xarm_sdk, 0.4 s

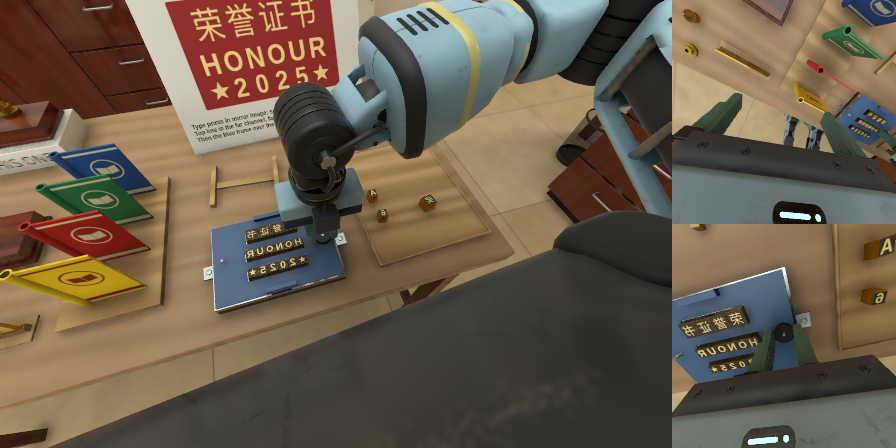R 415 -78 43, 1 0 -100, -8 -100 0, 27. L 450 350 233, 0 0 -100, 20 -98 0, 110. Base. Head -20 58. Camera 201 -24 424, 49 -18 -85, -35 -94 0
right.set_servo_cartesian([414.7, -78.4, 42.6, 179.9, -0.6, -4.7])
right.set_gripper_position(205)
left.set_servo_cartesian([449.9, 349.8, 233.4, -179.8, -0.1, 11.6])
left.set_gripper_position(850)
base.move(0.0, 0.0, 0.0)
head.move(-20.3, 58.2)

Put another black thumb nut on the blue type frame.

right.set_servo_cartesian([414.7, -78.5, 42.7, 179.9, -0.5, -5.4])
right.set_gripper_position(313)
left.set_servo_cartesian([449.9, 349.9, 233.1, -179.8, -0.1, 11.6])
head.move(-20.2, 58.1)
